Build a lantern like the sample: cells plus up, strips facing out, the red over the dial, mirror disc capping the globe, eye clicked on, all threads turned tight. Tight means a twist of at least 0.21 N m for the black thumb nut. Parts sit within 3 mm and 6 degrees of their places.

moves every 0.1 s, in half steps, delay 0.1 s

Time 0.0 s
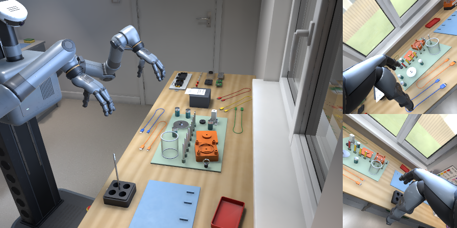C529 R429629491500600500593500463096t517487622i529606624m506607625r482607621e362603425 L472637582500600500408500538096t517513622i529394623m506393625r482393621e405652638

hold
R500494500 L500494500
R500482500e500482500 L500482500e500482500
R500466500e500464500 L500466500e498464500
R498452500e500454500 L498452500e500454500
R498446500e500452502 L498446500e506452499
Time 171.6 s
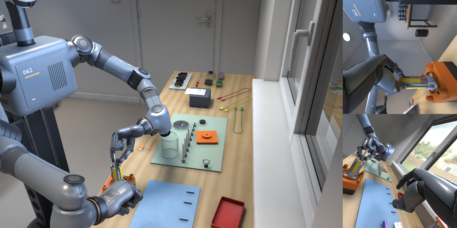C529 R469658398531587539554450568018t517523623i526570625m506544575r487540567e379613417 L451660451478556420596527492000t516466623i524442625m506455563r486457556e460635567

L500496500t504490497
L500494500
L500494500
hold
hold
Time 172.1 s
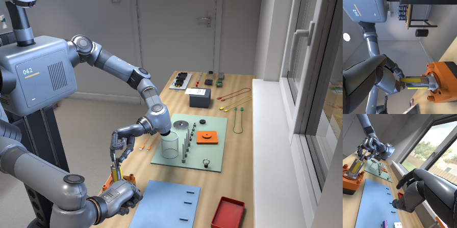C529 R469658398531587539554450568018t517523623i526570625m506544575r487540567e379613417 L451659451478556420596527492001t516466623i524442625m506455563r486457556e460635567

hold
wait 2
L501500502500498500500
L501502502501496502500
L499506503
L498508501500500500500
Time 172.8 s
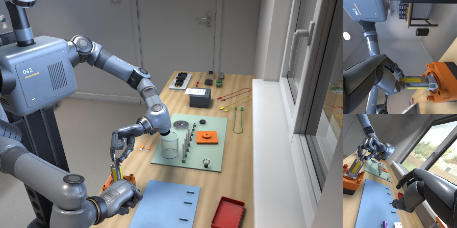C529 R469657398531587539554450568018t517523623i526570625m506544575r487540567e379613417 L452660452479556420596528494001t516466623i524442625m506455563r486457556e460635568

L500508500
L500508500
L500510500
L500510500
L500510500
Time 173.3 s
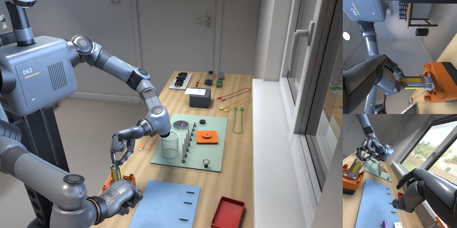C529 R469657398531587539554450568018t517523623i526570625m506544575r487540567e379613417 L451662452478556420596528493001t516466623i524442625m506455563r486457556e460636568

L500510500
L500510500
L498508501
L498508501
L500506500
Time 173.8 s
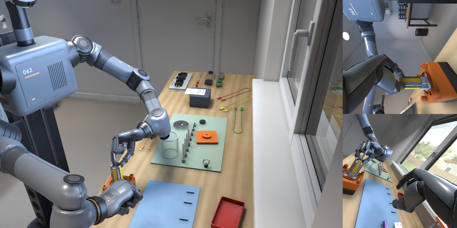C529 R469658398531587539554450568018t517523623i526570625m506544575r487540567e379613417 L451665451478556420596528493001t516466623i524442625m506455563r486457556e459636567

hold
L500498500t505489497
hold
L500500500
hold
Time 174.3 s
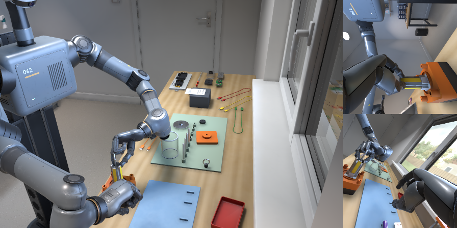C529 R469658398531587539554450568018t517523623i526570625m506544575r487540567e379613417 L451665451478556420596528494001t517466623i524442625m506455563r486457556e459637567

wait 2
Lt502494499i500506498
Lt499500500i500501500
Lt500501500i500499500
Lt500501500i500498500
Lt501502500i500498500
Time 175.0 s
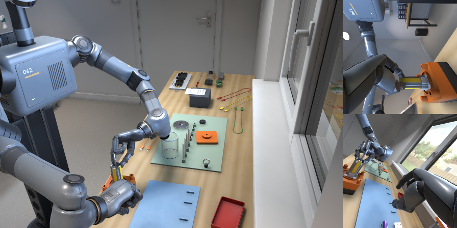C529 R469657398531587539554450568018t517523623i526570625m506544575r487540567e379613417 L451665452478556420596528494003t516468623i525441625m506455563r486457556e459637567

Li500498500
hold
hold
hold
hold
L500488500
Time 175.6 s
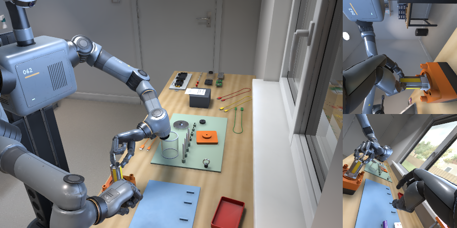C529 R469657398531587539554450568018t517523623i526570625m506544575r487540567e379613417 L451665452478556420596528494006t517470623i525439625m506455563r486457556e459637567

L500474500
L501454502i500499500m500501504r500501504
L500438500m500501507r500503506
L500428500m500501509r500503507
L500432500m500500506r500501506
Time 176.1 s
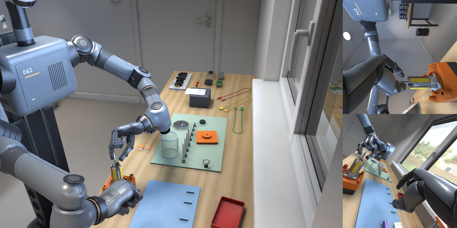C529 R469657398531587539554450568018t517523623i526570625m506544575r487540567e379613417 L451656452479556420596528494006t517469623i525438625m506456567r487458560e461633568

L500446500m500500504r500500504
L500466500m500500502r500500503
L500484500500500500500m500500502
Lr500500501
L500500500
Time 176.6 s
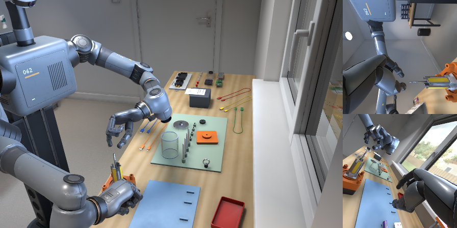C529 R469657398531587539554450568018t517523623i526570625m506544575r487540567e379613417 L451644452479556420596528494006t517470623i525438625m506457574r487460566e464629569

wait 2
Lt500505501i501493501m500500504
Lt499518502i502479502m500498520
Lt500532501i503469501m500477541
Lt500537498i503468498m500444544
Lt501527497i502475496m500446529
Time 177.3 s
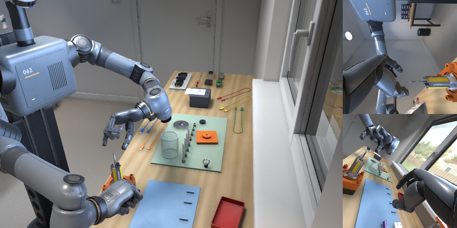C529 R469657398531587539554450568018t517523623i526570625m506544575r487540567e379613417 L451644452479556420596528494046t516492626i527413627m506447607r487460567e464629569

Lt500515497m500459509
Lm500481499
Lm500491499
hold
L500498500
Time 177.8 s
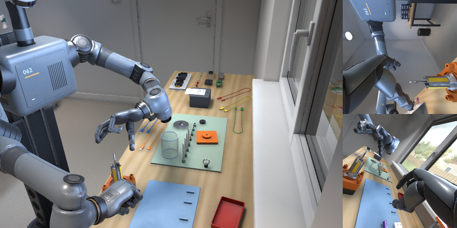C529 R469657398531587539554450568018t517523623i526570625m506544575r487540567e379613417 L451644452479556420596528494096t517513622i529394623m506393625r487460567e464629569

L503494496499496503500
L511484490496490506500e503494505
L519472484494482512500e507486510
L528462480494474516500e507482514
L537456475494466521500e507482519
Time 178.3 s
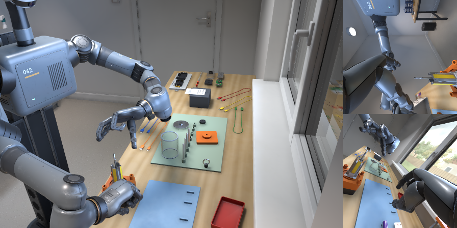C529 R469658398531587539554450568018t517523623i526570625m506544575r487540567e379613417 L455639449483553417594534502096t517513622i529394623m506393625r487460567e464627570

L550452476494460525500e508478521
L566454477497454530500e508474525
L582456480500446536500e508470530
L595468490505440538500e507470532
L607486501511436541500e506468535
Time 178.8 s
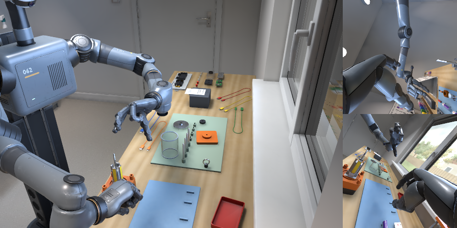C529 R469658398531587539554450568018t517523623i526570625m506544575r487540567e379613417 L473627443505550413573557537096t517513622i529394623m506393625r487460567e466620575

L613506514516432543500e504466536
L615528531522430545500e502464537
L609548550529432546500
L598568568533434546500
L582578582537436544500e496470533
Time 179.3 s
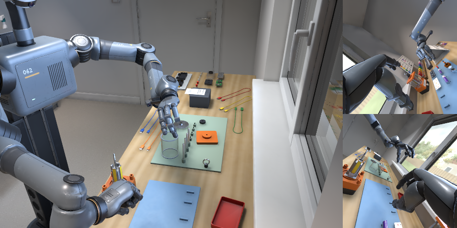C529 R469657398531587539554450568018t517523623i526570625m506544575r487540567e379613417 L503634451527572437510563577096t517513622i529394623m506393625r487460567e468610584

L564586596542440544500e495468531
L541586602542446542500e495470527
L522582605541452538500e494472525
L506572599538460533500e493474523
L496560589534468528500
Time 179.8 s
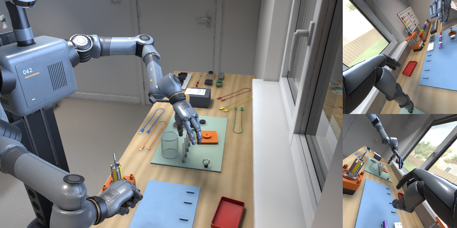C529 R469657398531587539554450568018t517523623i526570625m506544575r487540567e379613417 L515659481513598483447522582096t517513622i529394623m506393625r487460567e466601594

L491544573529476524500
L489532554522482518500
L492518535514490511500
L496508515507496505500
L499500503
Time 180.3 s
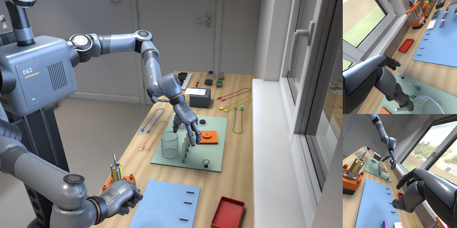C529 R469657398531587539554450568018t517523623i526570625m506544575r487540567e379613417 L512667494500600500434500576096t517513622i529394623m506393625r487460567e465598596

hold
hold
hold
Lt500490502i500504501m500504500
L500500500499500498500t500484502i499509501m500510500
Lt500483501i499512501m500512500
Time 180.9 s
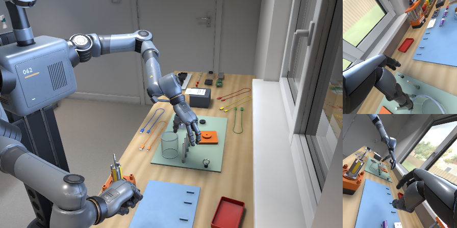C529 R469657398531587539554450568018t517523623i526570625m506544575r487540567e379613417 L512667494500600500434500575096t517508623i529396624m506395625r487460567e465598596

Lt500488500i499513500m500512500
Lt500490500i499512500m500512500
Lt500488500i499512500m500512500
Lt500484500i499512500m500512500
Lt500487500i499512500m500512500
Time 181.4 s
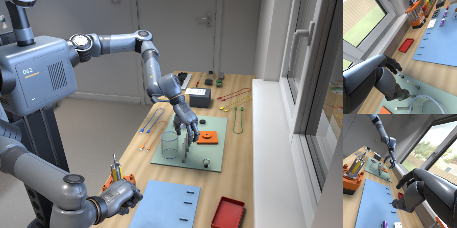C529 R469657398531587539554450568018t517523623i526570625m506544575r487540567e379613417 L512667494500600500434500575055t517487624i527416625m506414625r487460567e465598596

Lt500490500i499512500m500512500
Lt500491500i499512500m500512500
Lt500493500i499511500m500512500
Lt500499500i500501500m500501500
Lt501494498i500503499m500503499r500500498
